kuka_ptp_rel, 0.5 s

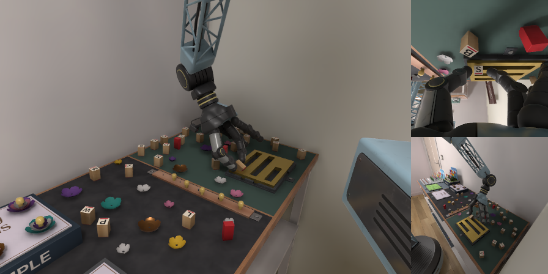R joints -54 65 -27 81 7 68 59, 616 328 43, -22 -52 -83, 88 -47 6, 31, tips 0 -28 176, 30 125 157, 0 26 178, -30 125 156. Torso joints 586. Base. Camera -102 374 394, 93 6 -37, 9 -99 6

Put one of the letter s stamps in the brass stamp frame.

PTP_REL {A1 0.02, A2 0.06, A3 0.02, A4 -0.07, A5 0.01, A6 0.01, A7 0.01}
GRIP(13.5)
SET_thumb({thumb_x 0.0, thumb_y 8.8, thumb_z 0.0})
SET_middle({middle_x 0.0, middle_y -7.7, middle_z 0.1})
